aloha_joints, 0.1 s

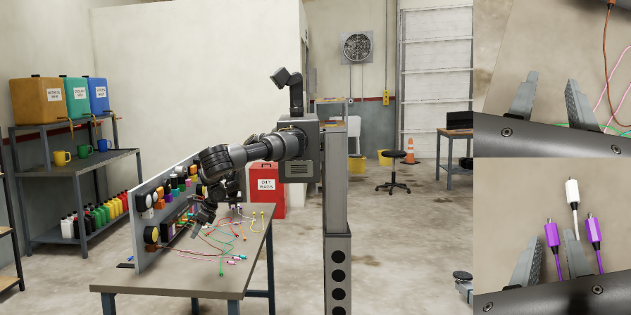R joints 67 49 -112 77 -63 -41 24, 473 -584 827, 11 -59 -80, -98 -19 1, 27. L joints 91 53 -117 129 -56 -44 -23, 478 319 984, 50 0 -87, 0 -100 0, 33. Torso joints 854. Base. Camera 23 1906 1584, 16 -97 -17, -99 -15 -5
[1.583, 0.923, -2.048, 2.252, -0.986, -0.774, -0.404, 0.30, 1.173, 0.863, -1.957, 1.349, -1.097, -0.718, 0.414, 0.25, 0.854, 0.000, 0.000, 0.000]

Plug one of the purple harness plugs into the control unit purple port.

[1.583, 0.923, -2.049, 2.252, -0.986, -0.775, -0.405, 0.30, 1.157, 0.860, -1.965, 1.312, -1.045, -0.709, 0.371, 0.25, 0.854, 0.000, 0.000, 0.000]
